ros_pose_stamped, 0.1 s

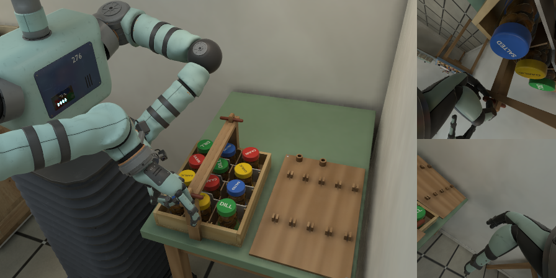R 508 -171 1069, -1 0 -100, 100 0 -1, 81, tips 13 -10 103, 18 89 104, 3 90 105. L 442 -64 978, 100 9 3, -9 86 50, 2, tips 14 -27 91, 16 -47 92, 6 -37 56. Base. Camera 860 -534 1624, -45 65 -62, 86 51 -9
right_pose: {position: {x: 0.5079, y: -0.1706, z: 1.0687}, orientation: {x: -0.707, y: -0.707, z: 0.001, w: 0.003}}
right_gripper: {position: 0.0806}
right_thumb: {thumb_x: 0.0126, thumb_y: -0.0103, thumb_z: 0.1033}
right_index: {index_x: 0.0178, index_y: 0.0890, index_z: 0.1043}
right_middle: {middle_x: 0.0034, middle_y: 0.0896, middle_z: 0.1053}
left_pose: {position: {x: 0.4416, y: -0.0637, z: 0.9777}, orientation: {x: 0.150, y: 0.680, z: 0.218, w: 0.684}}
left_gripper: {position: 0.0022}
left_thumb: {thumb_x: 0.0143, thumb_y: -0.0270, thumb_z: 0.0906}
left_index: {index_x: 0.0156, index_y: -0.0467, index_z: 0.0919}
left_middle: {middle_x: 0.0056, middle_y: -0.0368, middle_z: 0.0561}
base: {forward: 0.0000, left: 0.0000, turn_left: 0.000}

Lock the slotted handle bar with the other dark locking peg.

right_pose: {position: {x: 0.5081, y: -0.1707, z: 1.0686}, orientation: {x: -0.707, y: -0.707, z: 0.002, w: 0.002}}
left_pose: {position: {x: 0.4413, y: -0.0636, z: 0.9776}, orientation: {x: 0.150, y: 0.680, z: 0.218, w: 0.684}}
left_gripper: {position: 0.0045}
left_thumb: {thumb_x: 0.0143, thumb_y: -0.0250, thumb_z: 0.0906}
left_index: {index_x: 0.0156, index_y: -0.0487, index_z: 0.0919}
left_middle: {middle_x: 0.0056, middle_y: -0.0369, middle_z: 0.0565}
base: {forward: -0.0001, left: 0.0001, turn_left: 0.000}
